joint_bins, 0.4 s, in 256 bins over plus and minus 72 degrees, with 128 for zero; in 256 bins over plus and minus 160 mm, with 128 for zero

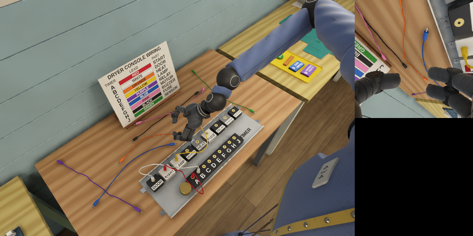R joints 61 70 -95 131 -26 -42 -15, 628 -265 155, 57 24 -78, -63 74 -23, 40, tips 0 -32 159, 15 30 160, -15 31 160. Torso joints 894. Base. Camera 307 243 1031, 31 -52 -80, -87 -49 -2

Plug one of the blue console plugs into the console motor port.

139 121 124 123 103 134 91 68 128 128 128 128 128 128 128 128 128 128 128 128 128
